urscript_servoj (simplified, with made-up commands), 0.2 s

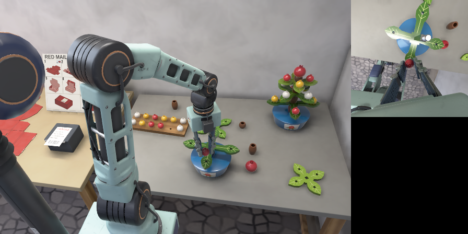R joints 2 4 -27 127 3 49 -55, 340 -160 176, 1 0 -100, 42 -91 0, 27. Torso joints 287. Base. Camera -312 -261 890, 73 22 -64, 20 -97 -10
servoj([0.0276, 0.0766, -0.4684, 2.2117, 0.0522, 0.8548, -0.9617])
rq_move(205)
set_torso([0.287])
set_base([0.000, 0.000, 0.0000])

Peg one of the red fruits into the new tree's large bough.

servoj([0.0320, 0.0886, -0.4698, 2.2213, 0.0524, 0.8332, -0.9689])
rq_move(219)
